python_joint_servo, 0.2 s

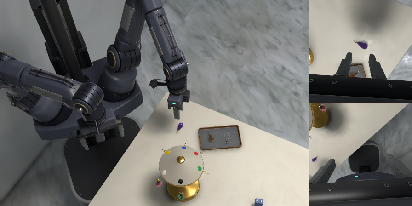R joints -33 34 8 70 -20 90 43, 446 15 299, 0 0 -100, 0 -100 0, 110. L joints 10 1 -10 128 -20 40 46, 324 319 104, 12 -6 -99, -79 60 -13, 36. Torso joints 471. Camera 1185 19 1424, -58 14 -81, 36 93 -10
right.servo_j([-0.583, 0.591, 0.148, 1.218, -0.344, 1.577, 0.756])
right.gripper.move(0.110)
left.servo_j([0.182, 0.023, -0.170, 2.226, -0.357, 0.704, 0.800])
left.gripper.move(0.036)
torso.move(0.471)

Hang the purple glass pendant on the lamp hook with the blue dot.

left.servo_j([0.194, 0.027, -0.189, 2.220, -0.317, 0.701, 1.024])
